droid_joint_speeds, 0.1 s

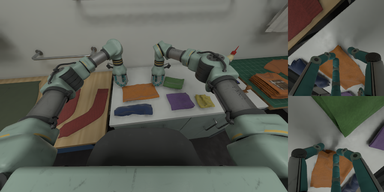R joints 88 11 -99 53 -115 104 7, 607 -93 451, -12 0 -99, -99 -2 12, 25, tips 0 -43 147, 8 5 147, -8 5 147. L joints 78 20 -73 62 126 -127 -91, 589 151 467, -15 -2 -99, 99 4 -16, 26, tips 0 43 147, 8 -5 147, -8 -5 147. Torso joints 324. Base. Head 0 52. Camera 104 1 951, 62 0 -79, 0 -100 0

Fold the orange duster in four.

[0.04, 0.35, 0.12, 0.80, -0.17, -0.15, 0.77, 0.82, 0.000, 0.000, 0.000, 0.000, 0.000, 0.000, 0.000, 0.000, 0.000, -0.01, 0.08, 0.13, 0.19, -0.05, -0.01, -0.26, 0.82, 0.000, 0.000, 0.000, 0.000, 0.000, 0.000, 0.000, 0.000, 0.000, 0.000, 0.000, 0.000, 0.00, 0.00, 0.00]
